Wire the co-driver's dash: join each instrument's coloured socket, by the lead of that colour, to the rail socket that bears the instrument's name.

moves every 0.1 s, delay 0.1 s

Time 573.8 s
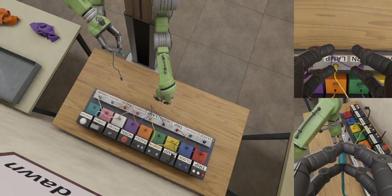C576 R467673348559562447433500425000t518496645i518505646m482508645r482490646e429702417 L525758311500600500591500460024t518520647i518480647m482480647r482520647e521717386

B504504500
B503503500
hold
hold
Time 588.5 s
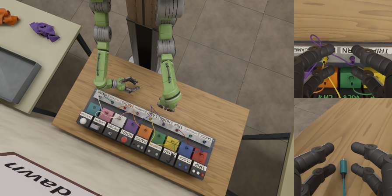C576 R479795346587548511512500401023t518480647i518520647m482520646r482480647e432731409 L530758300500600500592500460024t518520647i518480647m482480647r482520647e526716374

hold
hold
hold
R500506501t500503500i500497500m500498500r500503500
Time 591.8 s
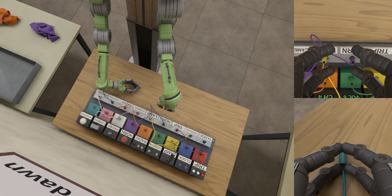C576 R479804346588547507508500400000t518494645i518505645m482509647r482491646e431733406 L530758300500600500592500460024t518520647i518480647m482480647r482520647e526716374

R500494504i500465475
R500486503500500501500t500524485
R501480502499500506500
R503478502499500512500
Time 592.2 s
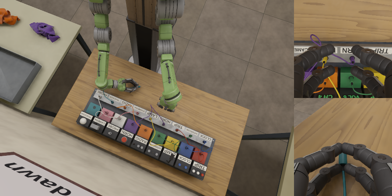C576 R479801346587548507508500400000t518495645i518504645m482509647r482491646e431733408 L530758300500600500592500460024t518520647i518480647m482480647r482520647e526716374

R504478503499500516500
R504477502499500517500
R504478502499500516500
R503480501498500514500
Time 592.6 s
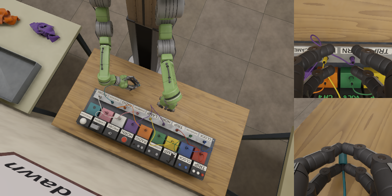C576 R480792347574567506508500400000t518495645i518504645m482509647r482491646e434731417 L530758300500600500592500460024t518520647i518480647m482480647r482520647e526716374

R502487501499499509500
hold
hold
hold
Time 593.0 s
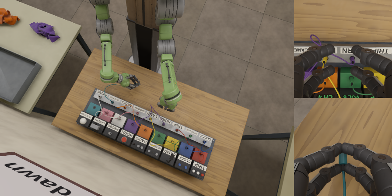C576 R481788347566575506509500400000t518495645i518504645m482509647r482491646e435729420 L530758300500600500592500460024t518520647i518480647m482480647r482520647e526716374

hold
hold
hold
R491490497499496504500
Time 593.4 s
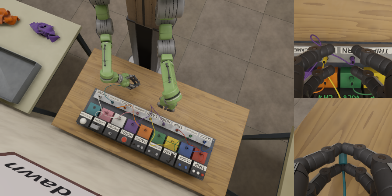C576 R481788347566575506509500400000t518495645i518504645m482509647r482491646e435729419 L530758300500600500592500460024t518520647i518480647m482480647r482520647e526716374

R483480492498492509500
R477473486498489513500e501490478
R475472486498488514500e501489476
R473469485496487515500
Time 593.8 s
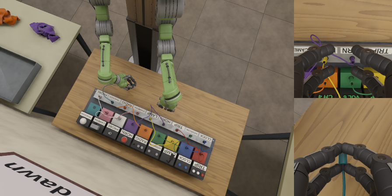C576 R474781343555583511520500402000t518495645i518504645m482509647r482491646e435727415 L530758300500600500592500460024t518520647i518480647m482480647r482520647e526716374

R472469485495486515500
R472470486495486514500
R471471486495487514500
R469474485494487514500
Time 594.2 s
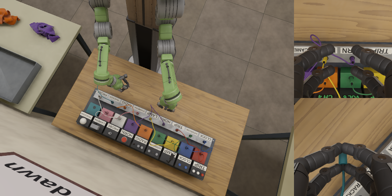C576 R462769337536592514538499407000t518495645i518504645m482509647r482491646e435721406 L530758300500600500592500460024t518520647i518480647m482480647r482520647e526716374

R467478484494487514500
R464483483493487513500
R463487482492487513500e498494489
R462493482491486513500e497497493
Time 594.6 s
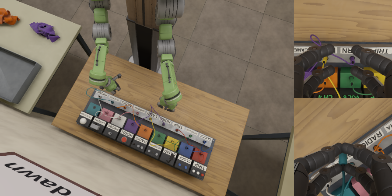C576 R447761330516598509554499416000t518495645i518504645m482509647r482491646e435716400 L530758300500600500592500460024t518520647i518480647m482480647r482520647e526716375

R461498483491486513500
R460501483490487512500
R460502482489487511500
R460505481488487510500
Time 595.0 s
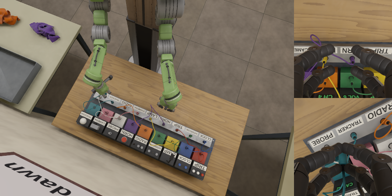C576 R431761322498600498569500428000t518495645i518504645m482509647r482491646e434717398 L530758300500600500592500460024t518520647i518480647m482480647r482520647e526716375

R460508482488487510500
R462515483488487510500
R466523485487487509500
R475532491486487509500
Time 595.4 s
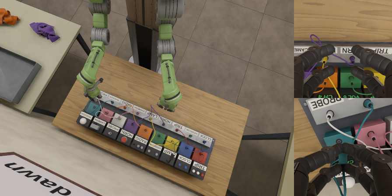C576 R415765313487597481581500442000t518495645i518504645m482509647r482491646e431724399 L530758300500600500592500460024t518520647i518480647m482480647r482520647e526716375

R484536496486487508500
R492535500487488507500
R496530501489490506500
R498523502493494503500
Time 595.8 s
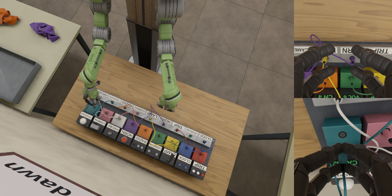C576 R408779311482591462590500457000t518495645i518504645m482509647r482491646e430732409 L530758300500600500592500460024t518520647i518480647m482480647r482520647e526716375

R499516501496498501500
R500509501
hold
hold
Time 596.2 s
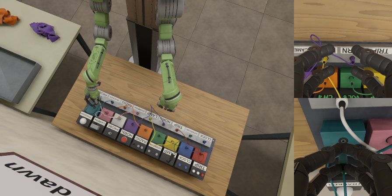C576 R408785310482589457592500460000t518495645i518504645m482509647r482491646e431734413 L530758300500600500592500460024t518520647i518480647m482480647r482520647e526716374

hold
R500505500
R500511499
R500512499
R500509500
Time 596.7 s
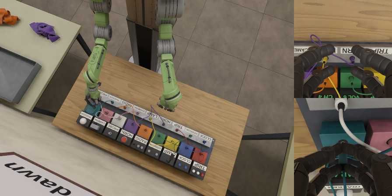C576 R408787310482589457592500460000t518495645i518504645m482509647r482491646e431735413 L530758300500600500592500460024t518520647i518480647m482480647r482520647e526716375

R500508501
R500508501
R500506502
hold
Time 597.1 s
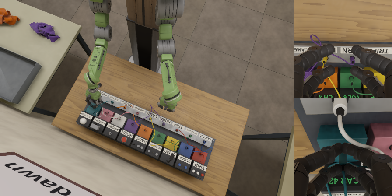C576 R408790310482588457592499460000t518495645i518504645m482509647r482491646e431735413 L530758300500600500592500460024t518520647i518480647m482480647r482520647e526716375

hold
hold
hold
hold
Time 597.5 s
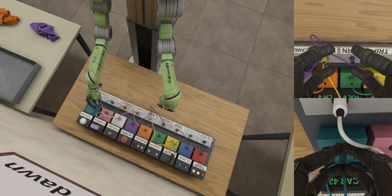C576 R408790310481588456592499460000t518495645i518504645m482509647r482491646e431735413 L530758300500600500592500460024t518520647i518480647m482480647r482520647e526716374

R500506502
R499508503
R499511503
R500513503
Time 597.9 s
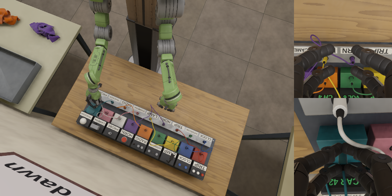C576 R408791310481588456592499460000t518495645i518504645m482509647r482491646e431735413 L530758300500600500592500460024t518520647i518480647m482480647r482520647e526716374

R500516503
R500518504
Rm500462474
hold
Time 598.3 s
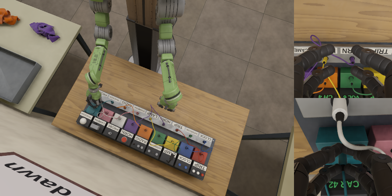C576 R408792310481587455592499460000t518495645i518504645m482508646r482490646e431735413 L530758301500600500592500460024t518520647i518480647m482480647r482520647e526716374

R499509503
R499504503
R499501502
R499500502
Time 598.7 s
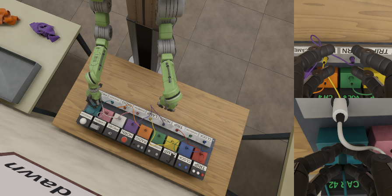C576 R408792310481588456592499460000t518495645i518504645m482509646r482491646e431735414 L530758300500600500592500460024t518520647i518480647m482480647r482520647e526716374

R499499502
hold
hold
hold
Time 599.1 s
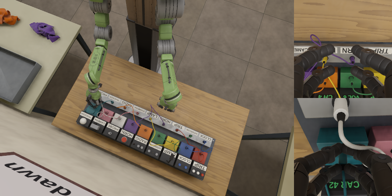C576 R408792310482588457592499460000t518495645i518504645m482509646r482491646e431735413 L530758300500600500592500460024t518520647i518480647m482480647r482520647e526716374

R500500501t500523486i500466476r500537475 L510501508
R500499503t500517490i500474484m500470482r500530482 L522503516
R503490509t500501498i500496496m500491495r500509495 L532505522
R506480516t500487501i500514501m500509500r500491500 L537506525
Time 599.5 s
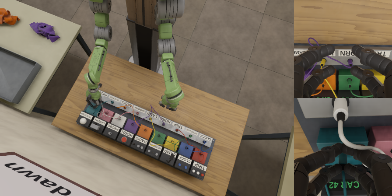C576 R408792310482589457592499460000t518494645i518504645m482509646r482491646e431735414 L534759303500600500592500460024t518520647i518480647m482480647r482520647e526717377

R509468523t500486501i500517501m500513500r500488500 L538506527
R511466528t500489502i500515502 L537506526
R514468533502500499500i500507501m500507501r500493501 L532506522
R516473538504500499500t500497501i500504501m500504501r500496501 L527505518
